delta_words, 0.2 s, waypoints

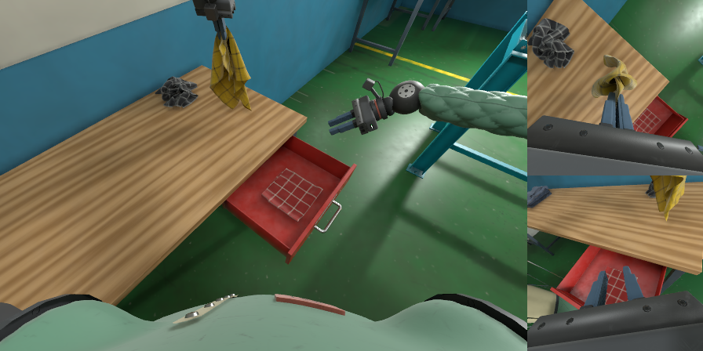R 223 499 541, -82 57 7, 8 0 100, 28. L -138 337 808, 5 97 26, 98 0 -21, 2. Base. Head 0 54. Camera 1495, 0 82 57, 100 0 0

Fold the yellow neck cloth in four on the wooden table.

R right 0 L right 8 up 43 near 19 cw 5 close 2 B500500500 E500499
